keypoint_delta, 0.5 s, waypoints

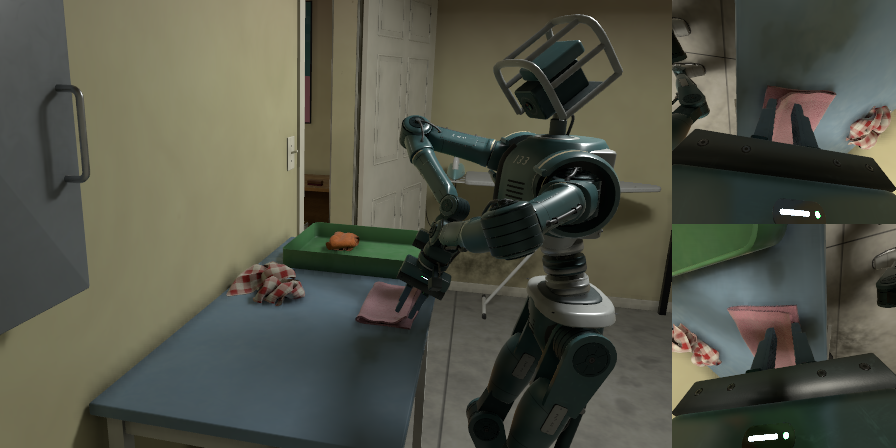R 232 514 1451, -40 92 -2, 89 39 -24, 22. L 172 517 1234, -36 91 20, -90 -40 20, 22. Base. Camera 561, 0 25 97, 100 -2 0

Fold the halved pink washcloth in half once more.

R471423569520516485556512519 L484453584532519493532509451 B500500500
